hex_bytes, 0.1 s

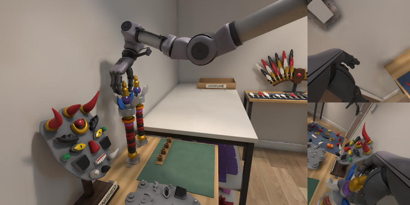R -131 154 671, 0 100 0, -62 0 -78, 36, tips 15 21 124, 23 72 125, 5 72 125, -11 40 66, -27 38 59. L -323 218 -52, 0 100 0, 94 0 -34, 96, tips 15 12 123, 26 -105 124, 5 -106 125, -16 -106 122, -40 -102 103. Base. Camera 500, -2 30 95, 100 6 0

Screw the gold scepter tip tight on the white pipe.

8037FB7FD8007FD748A0E800800800800800800800800800800800800800800800800800800800800800000800800800800800800800800800800800800800800800800800800
